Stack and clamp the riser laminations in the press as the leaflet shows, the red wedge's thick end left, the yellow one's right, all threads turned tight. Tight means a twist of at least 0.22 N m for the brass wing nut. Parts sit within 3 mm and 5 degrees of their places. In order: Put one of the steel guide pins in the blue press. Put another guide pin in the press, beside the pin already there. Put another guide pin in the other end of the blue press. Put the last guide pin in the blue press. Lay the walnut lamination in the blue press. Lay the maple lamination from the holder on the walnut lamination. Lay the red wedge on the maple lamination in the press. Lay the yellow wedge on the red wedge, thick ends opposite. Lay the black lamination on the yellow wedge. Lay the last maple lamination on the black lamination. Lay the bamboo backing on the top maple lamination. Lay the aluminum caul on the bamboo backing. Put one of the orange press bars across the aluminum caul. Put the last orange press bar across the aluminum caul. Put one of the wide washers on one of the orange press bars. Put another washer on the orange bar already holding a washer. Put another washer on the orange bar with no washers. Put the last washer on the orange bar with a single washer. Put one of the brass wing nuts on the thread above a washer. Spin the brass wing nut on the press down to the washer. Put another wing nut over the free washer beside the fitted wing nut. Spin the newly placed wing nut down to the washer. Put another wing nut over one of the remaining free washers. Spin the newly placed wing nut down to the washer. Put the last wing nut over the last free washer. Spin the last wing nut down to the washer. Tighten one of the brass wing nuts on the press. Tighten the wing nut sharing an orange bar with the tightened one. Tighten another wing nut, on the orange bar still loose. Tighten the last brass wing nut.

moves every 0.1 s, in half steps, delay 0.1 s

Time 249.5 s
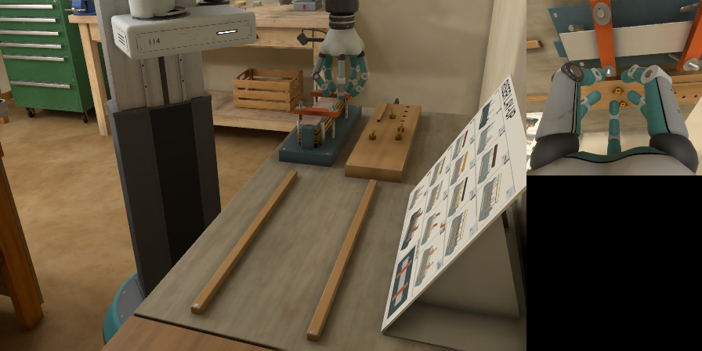C526 R543593551500600500599500517046t500466646i529491646m518524646r482524646l471490646e482450568

R516498496500516498500t500501500
R514498496500516498500
R516498494500514500500
R516498494500514500500
R516498494500516500500
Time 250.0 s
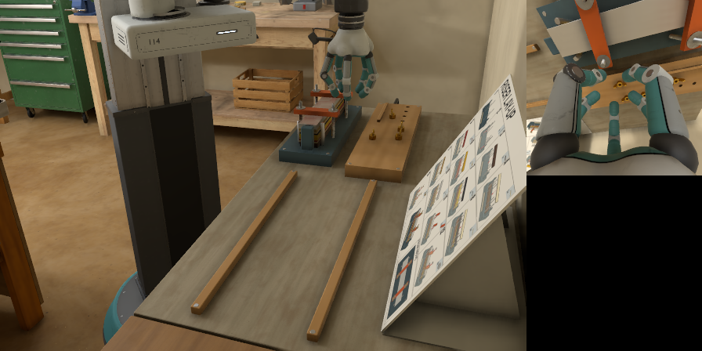C526 R548593550500600501600500503049t500467647i531490646m519526646r481526646l469490646e484452567

R516500496500516500500
R516500496498514500500
R516498496498514500500
R516498494500516498500
R516498494500516498500
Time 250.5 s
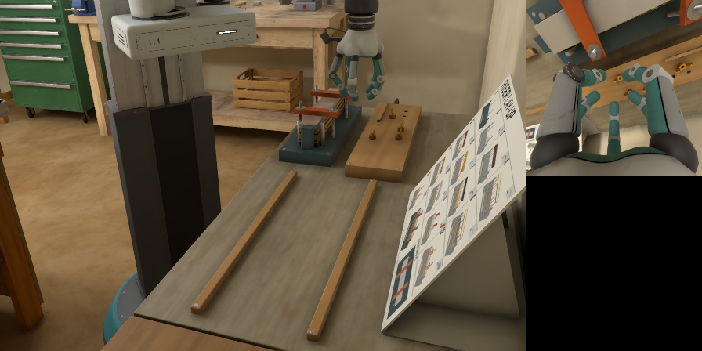C526 R554593548500600500599500487049t500467647i531490646m519526646r481526646l469490646e488455567

R516498494500514500500
R516500496500514500500
R514504496500516500500
R514506496500516500500
R516512496500514500500
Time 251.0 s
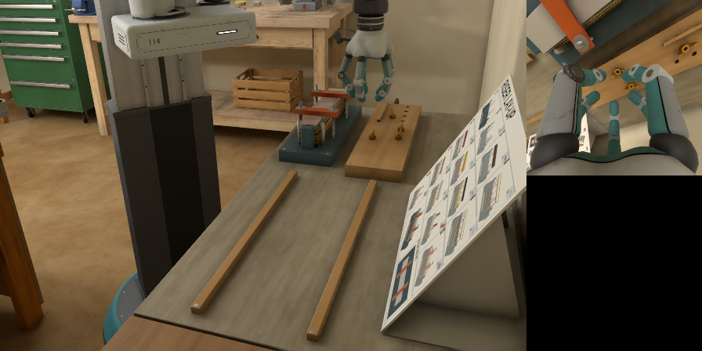C526 R559594546500600500596500473049t500467647i531490646m519526646r481526646l469490646e491458566

R514532496500512498500
R508550498500508498500
R502556498500504500500
R500554500
R498542502
